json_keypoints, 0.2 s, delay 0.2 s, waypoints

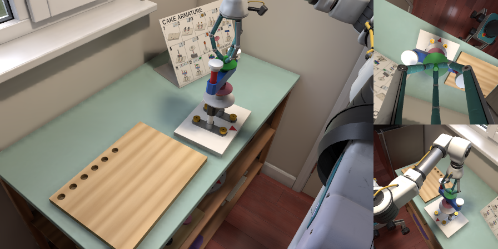R 468 -531 307, 0 0 -100, 9 100 0, 11, tips 0 -12 198, 11 6 198, -10 6 198. Base. Camera 86 277 830, 39 -62 -69, -81 -58 7
{"arm": {"points": [468.3, -530.5, 426.9, 466.9, -546.5, 306.9, 469.6, -515.7, 306.8], "thumb": [0.0, -11.8, 198.4], "index": [10.6, 6.1, 198.3], "middle": [-10.1, 5.7, 198.3]}, "base": [0.0, 0.0, 0.000]}

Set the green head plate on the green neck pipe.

{"arm": {"points": [468.3, -530.6, 426.9, 466.9, -546.1, 307.0, 469.6, -516.0, 306.9], "thumb": [0.0, -13.0, 198.6], "index": [10.7, 6.9, 198.3], "middle": [-11.0, 5.7, 198.3]}, "base": [0.0, -0.5, 0.000]}
